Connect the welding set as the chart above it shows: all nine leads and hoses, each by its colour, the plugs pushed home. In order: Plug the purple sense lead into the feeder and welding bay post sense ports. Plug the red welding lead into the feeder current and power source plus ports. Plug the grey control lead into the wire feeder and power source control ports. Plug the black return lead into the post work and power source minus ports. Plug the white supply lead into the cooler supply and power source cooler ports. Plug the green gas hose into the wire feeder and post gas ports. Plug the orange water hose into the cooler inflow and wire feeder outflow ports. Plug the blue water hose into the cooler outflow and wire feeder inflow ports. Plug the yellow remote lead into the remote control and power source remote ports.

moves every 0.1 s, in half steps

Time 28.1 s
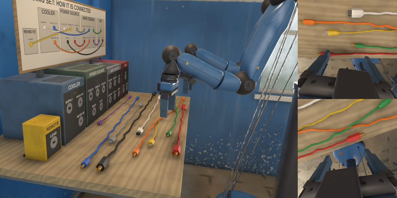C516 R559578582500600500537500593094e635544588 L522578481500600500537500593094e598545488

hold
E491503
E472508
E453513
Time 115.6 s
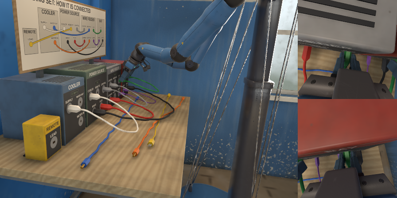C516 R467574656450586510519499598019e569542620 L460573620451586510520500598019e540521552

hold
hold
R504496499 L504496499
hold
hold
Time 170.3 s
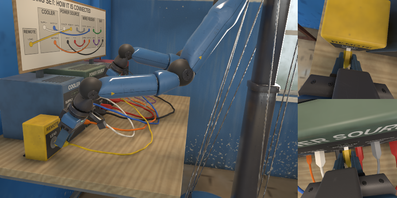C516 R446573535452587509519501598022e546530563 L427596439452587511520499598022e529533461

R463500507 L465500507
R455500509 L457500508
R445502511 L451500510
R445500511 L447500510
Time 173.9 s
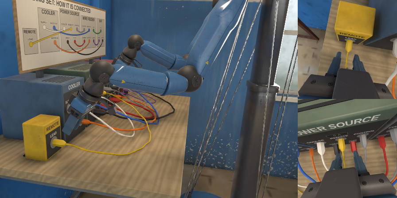C516 R458562539451587508519501598035e554536566 L438580435451587510520500598035e538538463

R576474554 L560430476
R579476558 L562430473
R579476558 L562432471
R577478558 L560434472
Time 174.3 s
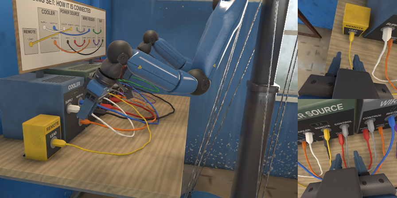C516 R473557550451587508519501598035e567543573 L450566430451587510520500598035e545541462

R572480555 L558436474
R562482547502500500500 L549444478
R551486539 L539456482
R534492526 L526470487
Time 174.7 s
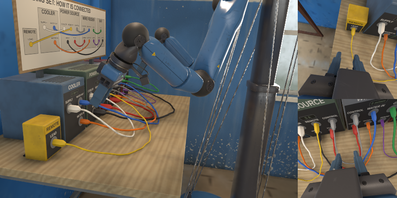C516 R488552561451587509518501598035e578546579 L462553425451587510520500598035e547542460

R520496516 L515482493
R508498509 L505492495
hold
R500500500 L500500500
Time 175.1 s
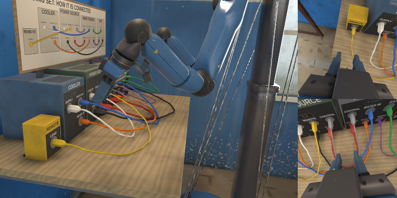C516 R490552563451587509519500598035e580547580 L463552424451587510520500598035e547541459

hold
hold
hold
hold
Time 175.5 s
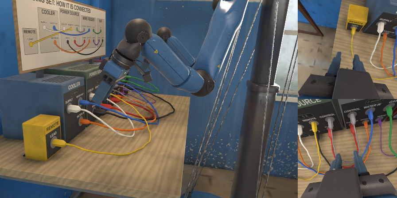C516 R490552563451587509519500598035e580547580 L463552424451587510520500598035e547542459

hold
hold
hold
hold
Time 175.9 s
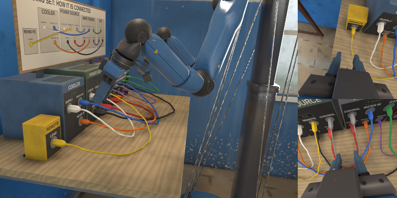C516 R490552562451587509519500598035e580547580 L463552424451587510520500598035e547542459

done
